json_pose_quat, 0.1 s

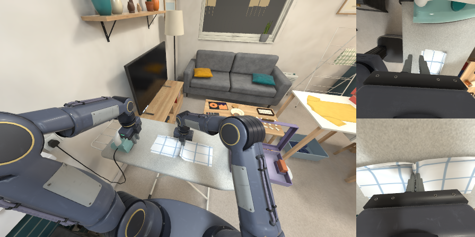R 485 108 908, 0 0 -100, 1 -100 0, 2. L 352 333 1046, 0 -1 -100, 100 0 0, 18. Base. Camera 52 24 1553, 70 19 -69, 26 -96 0
{"right": {"position": [0.485, 0.108, 0.908], "rotation": [0.001, 1.000, 0.004, 0.000], "gripper": 0.002}, "left": {"position": [0.352, 0.333, 1.046], "rotation": [0.003, 0.708, 0.706, -0.002], "gripper": 0.018}, "base": [0.000, 0.000, 0.000]}

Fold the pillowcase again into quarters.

{"right": {"position": [0.485, 0.114, 0.953], "rotation": [-0.004, 1.000, 0.004, -0.001], "gripper": 0.000}, "left": {"position": [0.351, 0.333, 1.046]}, "base": [0.000, 0.000, 0.001]}
